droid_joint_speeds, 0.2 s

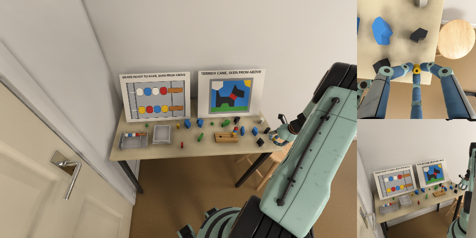R joints 71 51 94 42 29 32, 203 -538 794, 24 -9 -97, -73 -67 -13, 16, tips 0 -16 146, 14 9 147, -13 8 146. Torso joints 272. Base. Camera 42 173 1519, 58 -31 -75, -47 -88 0

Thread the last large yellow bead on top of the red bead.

[-0.01, -0.37, 0.16, -0.23, 0.15, 0.27, 0.99, 0.000, -0.010, 0.003, 0.007, 0.006, 0.005, 0.000, 0.000, 0.000, 0.000, 0.000, 0.000, 0.00]
